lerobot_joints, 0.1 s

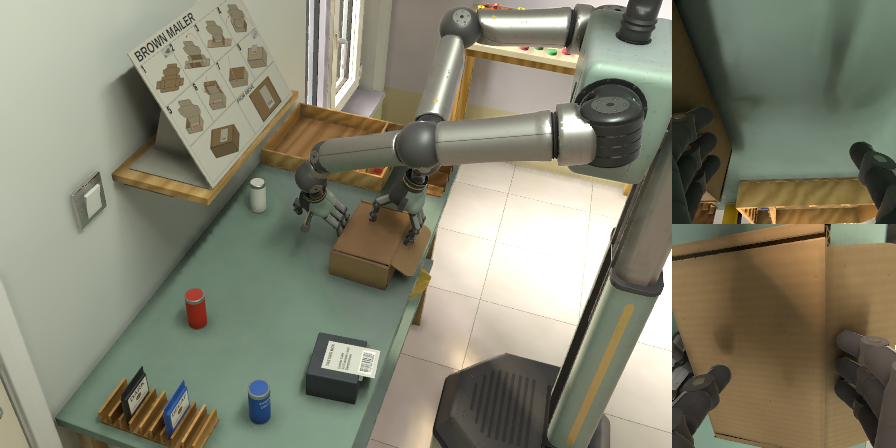R joints 89 -6 -123 90 -59 -16 10, 483 58 903, 26 -1 -97, -96 6 -26, 86, tips 0 -54 145, 23 51 147, 0 50 146, -23 50 146. L joints 77 7 -124 39 -33 36 -44, 680 54 870, 2 -46 -89, 99 -8 7, 110, tips 0 65 145, 23 -64 146, 0 -63 146, -23 -62 147. Torso joints 868. Base. Camera 244 1423 2023, 21 -75 -63, -95 -31 4
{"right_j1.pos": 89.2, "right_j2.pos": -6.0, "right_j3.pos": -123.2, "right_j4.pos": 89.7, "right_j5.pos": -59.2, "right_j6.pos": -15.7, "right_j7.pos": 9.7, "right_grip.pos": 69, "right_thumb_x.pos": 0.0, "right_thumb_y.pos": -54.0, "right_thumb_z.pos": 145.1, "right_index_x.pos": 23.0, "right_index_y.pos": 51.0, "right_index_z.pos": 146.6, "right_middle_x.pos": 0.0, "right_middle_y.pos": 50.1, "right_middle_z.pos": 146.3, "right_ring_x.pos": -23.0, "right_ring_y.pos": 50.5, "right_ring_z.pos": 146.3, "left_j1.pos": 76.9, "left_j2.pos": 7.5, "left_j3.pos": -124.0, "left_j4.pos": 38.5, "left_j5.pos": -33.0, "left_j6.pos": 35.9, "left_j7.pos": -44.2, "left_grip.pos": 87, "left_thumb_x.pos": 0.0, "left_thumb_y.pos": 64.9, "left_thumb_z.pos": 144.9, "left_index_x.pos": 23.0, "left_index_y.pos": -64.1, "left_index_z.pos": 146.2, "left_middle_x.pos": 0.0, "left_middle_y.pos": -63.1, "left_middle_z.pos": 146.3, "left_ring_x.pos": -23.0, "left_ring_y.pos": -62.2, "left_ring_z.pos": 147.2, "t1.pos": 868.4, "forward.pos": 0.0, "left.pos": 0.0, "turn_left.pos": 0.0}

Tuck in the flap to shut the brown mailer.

{"right_j1.pos": 91.0, "right_j2.pos": -5.0, "right_j3.pos": -121.7, "right_j4.pos": 90.1, "right_j5.pos": -60.2, "right_j6.pos": -13.2, "right_j7.pos": 8.8, "right_grip.pos": 61, "right_thumb_x.pos": 0.0, "right_thumb_y.pos": -48.0, "right_thumb_z.pos": 145.1, "right_index_x.pos": 23.0, "right_index_y.pos": 46.7, "right_index_z.pos": 146.7, "right_middle_x.pos": 0.0, "right_middle_y.pos": 46.4, "right_middle_z.pos": 146.8, "right_ring_x.pos": -23.0, "right_ring_y.pos": 45.7, "right_ring_z.pos": 146.4, "left_j1.pos": 76.9, "left_j2.pos": 7.9, "left_j3.pos": -123.7, "left_j4.pos": 39.5, "left_j5.pos": -33.1, "left_j6.pos": 35.2, "left_j7.pos": -44.1, "left_grip.pos": 94, "left_thumb_x.pos": 0.0, "left_thumb_y.pos": 64.5, "left_thumb_z.pos": 144.6, "left_index_x.pos": 23.0, "left_index_y.pos": -66.3, "left_index_z.pos": 145.8, "left_middle_x.pos": 0.0, "left_middle_y.pos": -70.9, "left_middle_z.pos": 144.1, "left_ring_x.pos": -23.0, "left_ring_y.pos": -62.2, "left_ring_z.pos": 147.1, "t1.pos": 868.3, "forward.pos": 0.0, "left.pos": 0.1, "turn_left.pos": 0.0}
